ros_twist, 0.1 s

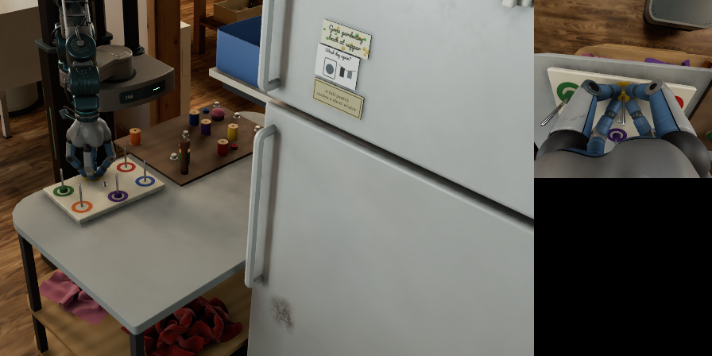R 476 -344 34, 0 -1 -100, 61 79 0, 17, tips 0 -17 158, 18 0 157, 0 19 157, -17 0 157. Camera 1808 -1103 988, -57 62 -54, 70 71 7

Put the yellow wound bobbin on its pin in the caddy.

twist: {linear: {x: 0.000, y: 0.000, z: 0.005}, angular: {x: 0.00, y: 0.00, z: 0.00}}
gripper: {position: 0.017}
thumb: {thumb_x: 0.000, thumb_y: -0.020, thumb_z: 0.005}
index: {index_x: 0.025, index_y: 0.000, index_z: 0.005}
middle: {middle_x: 0.000, middle_y: 0.021, middle_z: 0.005}
ring: {ring_x: -0.021, ring_y: 0.000, ring_z: 0.005}
